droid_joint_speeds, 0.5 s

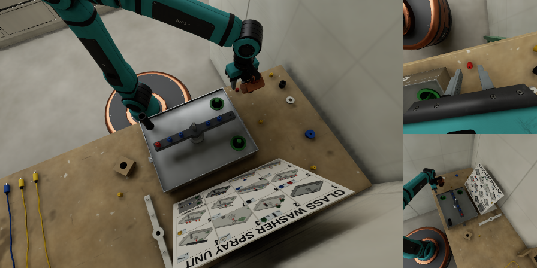R joints -62 -5 114 0 70 56, 309 470 47, 0 0 -100, -11 99 0, 36. Camera 725 220 712, -36 6 -93, 29 95 -6

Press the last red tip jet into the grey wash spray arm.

[0.00, 0.03, 0.07, 0.00, -0.10, 0.00, 0.67]
